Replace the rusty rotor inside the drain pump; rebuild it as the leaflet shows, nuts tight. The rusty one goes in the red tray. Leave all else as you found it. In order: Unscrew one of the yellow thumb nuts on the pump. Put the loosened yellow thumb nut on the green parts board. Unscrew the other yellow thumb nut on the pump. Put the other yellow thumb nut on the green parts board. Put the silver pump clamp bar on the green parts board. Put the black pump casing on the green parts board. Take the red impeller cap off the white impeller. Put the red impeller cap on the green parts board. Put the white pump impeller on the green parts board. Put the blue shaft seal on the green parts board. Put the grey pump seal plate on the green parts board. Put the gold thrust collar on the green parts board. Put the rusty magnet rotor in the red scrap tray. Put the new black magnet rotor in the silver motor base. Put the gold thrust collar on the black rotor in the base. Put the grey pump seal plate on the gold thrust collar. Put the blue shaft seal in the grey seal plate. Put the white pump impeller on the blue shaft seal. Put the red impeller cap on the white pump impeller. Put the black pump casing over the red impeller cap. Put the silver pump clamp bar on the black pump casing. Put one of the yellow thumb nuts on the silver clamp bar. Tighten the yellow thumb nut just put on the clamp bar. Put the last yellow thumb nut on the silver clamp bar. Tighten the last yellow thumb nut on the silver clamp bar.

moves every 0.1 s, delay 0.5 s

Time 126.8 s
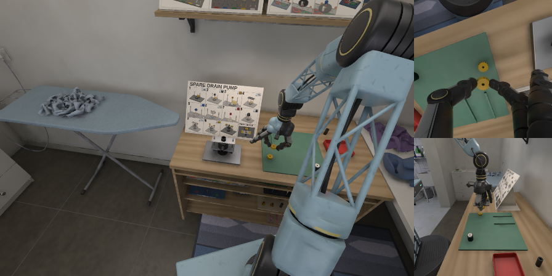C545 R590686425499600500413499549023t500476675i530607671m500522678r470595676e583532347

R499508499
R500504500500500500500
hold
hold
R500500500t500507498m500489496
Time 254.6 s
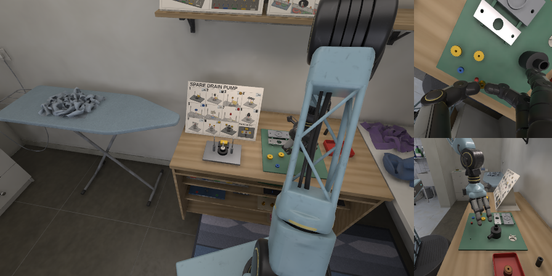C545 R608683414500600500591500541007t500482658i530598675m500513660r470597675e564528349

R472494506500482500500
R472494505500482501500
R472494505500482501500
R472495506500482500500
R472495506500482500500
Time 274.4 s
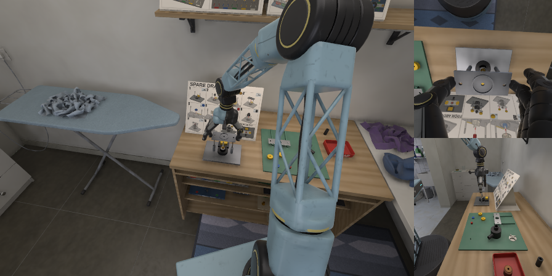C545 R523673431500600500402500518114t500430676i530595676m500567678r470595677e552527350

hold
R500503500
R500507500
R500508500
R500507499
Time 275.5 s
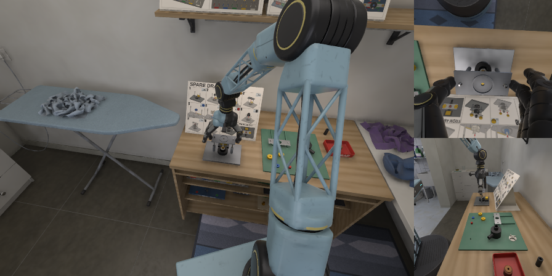C545 R523678431500600500402500518114t500430676i530595676m500567678r470595677e551529352

R500504500
R500507500
R500509500
R500508500
R500510500
R500512500e504507507
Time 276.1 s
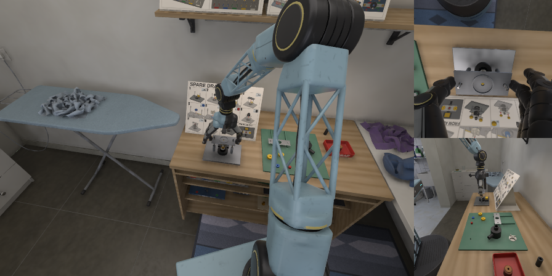C545 R523679431500600500402500518114t500430676i530595676m500567678r470595677e551530353

R500514500t500517502m500477500e503508508
R501514500
R499512499
R500508499
R500504500
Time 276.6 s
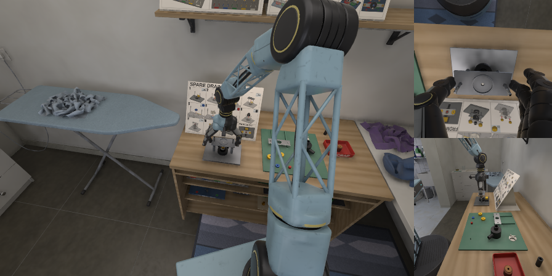C545 R523683431500600500402500518114t500430676i530595676m500567678r470595677e551532356

hold
hold
hold
Rt500508501m500488501
Rt500499500m500499500
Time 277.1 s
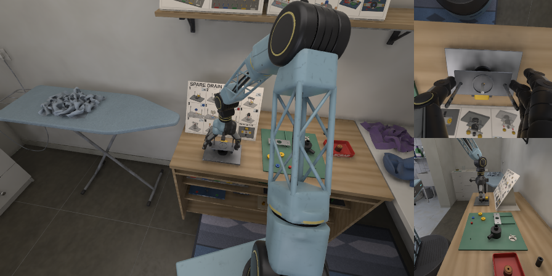C545 R523690431500600500402500518114t500430677i530595676m500567678r470595677e552535359

Rm500501500
hold
Rt500499500m500500501
Rm500501500
Rt500497501m500502500
hold
R501498500t500497500i500509496m500503500r500508496
R501493500t500496499i500517491m500505500r500517491
R500489500i500517490m500505500r500517490
R500487500i500516489r500514491
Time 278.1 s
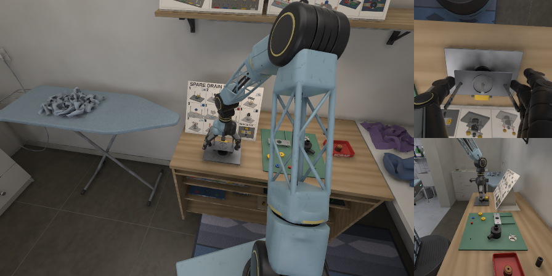C545 R523691431500600500402500518119t500427676i530595676m500570678r470595677e551535360

R500489500i500514489r500507495
Ri500511492r500508494
Ri500507495r500505496
Rr500505496
Rr500505495
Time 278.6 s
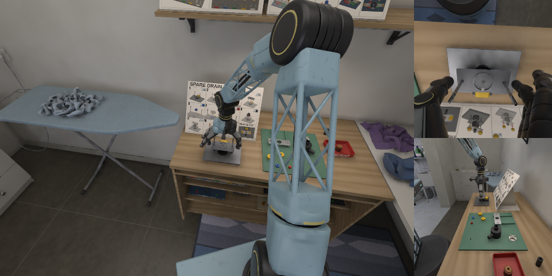C545 R523687431500600500402500518130t500423676i530611668m500576678r470611668e552534358

R500497499t500503500i500500499m500497500r500506495
R500493500t500507500m500494500
R500487500t500509500m500491500
R500481500t500510500m500489500
R500475500t500508500m500489500
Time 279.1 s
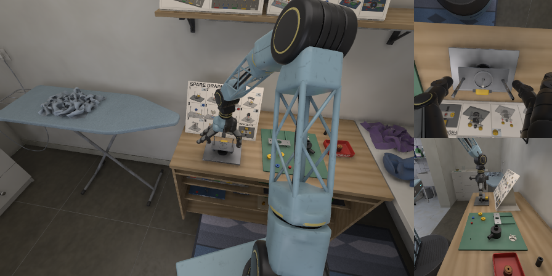C545 R523685431500600500402500518131t500421676i530624657m500576678r470619662e552533357

R500471500t500506500m500489500
R504472499500499500500t500506500m500489500
R510476496500496500500t500506500m500488500
R519483494499494500500t500508499m500488498
R529492490499493500500t500509500m500488493
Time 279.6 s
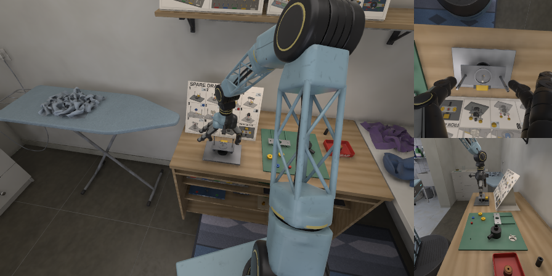C545 R523679431500600500402500518111t500431676i530619662m500565678r470623659e552530354

R536500488500491500500t500509500m500489488
R539505486500490500500t500509500m500490485
R540508486500490500500t500509499m500491489
R540509487500489500500t500509494m500490494
R539510486499489500500t500510489m500490498
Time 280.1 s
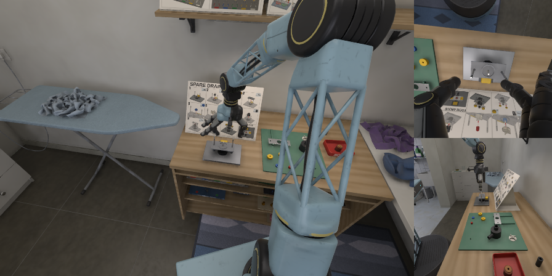C545 R529667429500600500401500512085t500440676i530619662m500548677r470623658e555524345

R539512486499489500500t500511485m500494499
R539513487500489500500t500510487m500495500
R539513487500489500500t500510492m500497500
R538514486500489500500t500507497
R537516487500489500500t500506500
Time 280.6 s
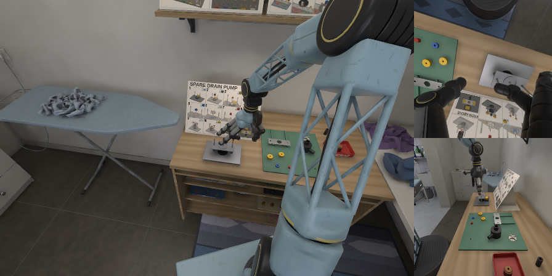C545 R550670422500600500400500492054t500453673i530619662m500531661r470623658e565522339

R537517487500490500500t500505501
R536518487500490499500t500503500
R534519489500490499500t500504499i500504496m500496498r500500499
R529519490500492500500t500501500i500506495m500499500r500502498
R523519492500493500500m500499500r500502498
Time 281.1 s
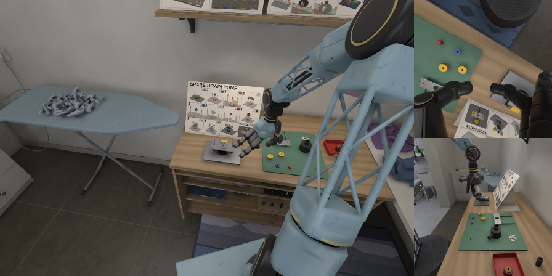C545 R571677414500600500404500471032t500469657i530619662m500524660r470623658e577523337

R516518494501495500500t500501500i500504497m500502501
R510516496500496499500i500503497r500504496
R506512498500497499500i500501499
R502508499
Rr500505496
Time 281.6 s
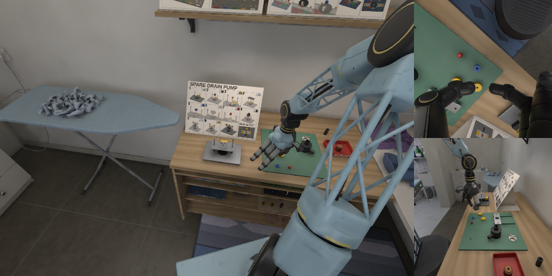C545 R588688408500600500411499455026t500473658i530621661m500522659r470621660e589528336

hold
Rr500503497
hold
R500503500
R500509500
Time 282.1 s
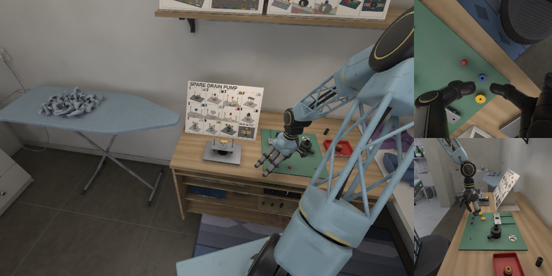C545 R593694407500600500413500450027t500474658i530625657m500523660r470621660e594532339

R500514501
R500517501
R500515500
R500511500
R500507499
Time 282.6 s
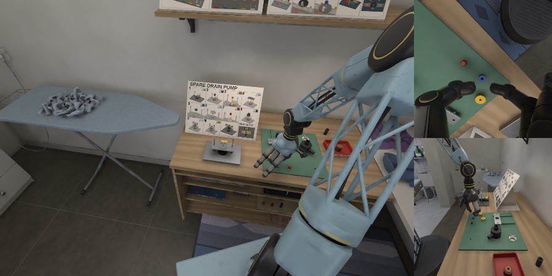C545 R593695407500600500413500450026t500474658i530625657m500524660r470625657e594532339

hold
hold
hold
Rt500504500m500496500
Rt500505500m500495500
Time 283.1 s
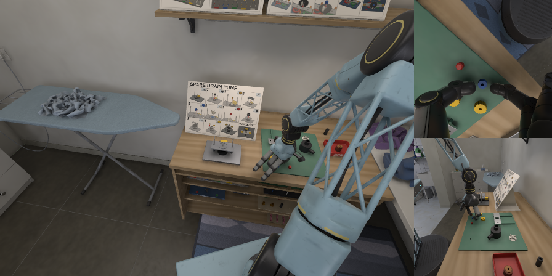C545 R593703407500600500413500450026t500474658i530625657m500524660r470625657e595536344

Rm500495500
Rt500504500m500495500
Rt500503500m500495500
Rt500503500m500495500
Rt500504500m500495500
Rt500504500m500495500
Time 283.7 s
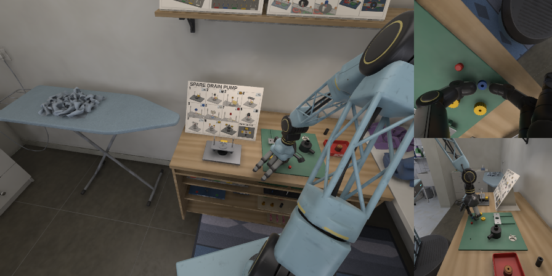C545 R593703407500600500413500450021t500476658i530625657m500521660r470625657e595536345

Rt500500499m500498498r500499501
Rt500502497i500496504m500495496r500494505
Ri500493506r500493506
Rt500504498i500493506m500494497r500493506
R500498500i500492506m500494498r500492506
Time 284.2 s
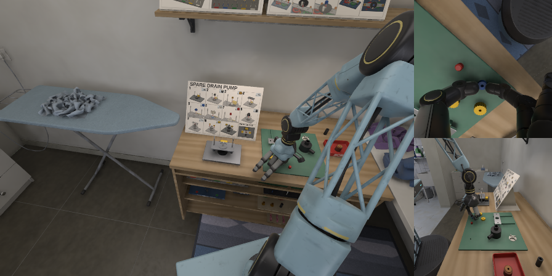C545 R593703407500600500413500450011t500480658i530625657m500515661r470625657e595536345

R500495500i500492506r500492506
R500491500i500492506r500492506
R500488500i500492505r500492505
R500487500
R499488500r500495503
